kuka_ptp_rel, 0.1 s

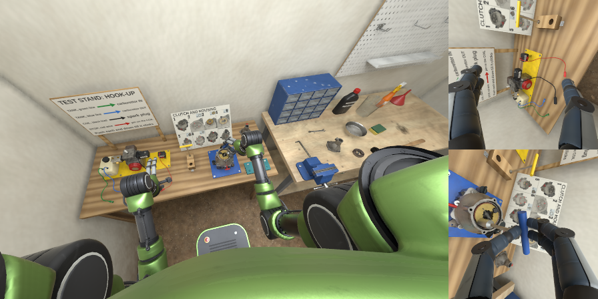R joints -1 0 110 8 -99 -33, 570 -133 1105, 65 47 -59, 48 35 81, 7, tips 0 -11 144, 12 13 146, -12 13 147. L joints 4 -18 136 0 -108 0, 447 247 1147, 76 5 -64, -64 -4 -76, 126, tips 0 75 145, 12 -74 147, -12 -74 147. Torso joints 842. Base. Head -12 58. Camera 100 -15 1834, 52 -11 -85, -21 -98 0

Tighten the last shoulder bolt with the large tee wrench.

R: PTP_REL {A1 -4.45, A2 0.50, A3 -0.60, A4 -3.87, A5 0.06, A6 14.85}
R: GRIP(0.0)
L: PTP_REL {A1 -0.04, A2 0.09, A3 -0.09, A4 -0.02, A5 -0.03, A6 0.03}
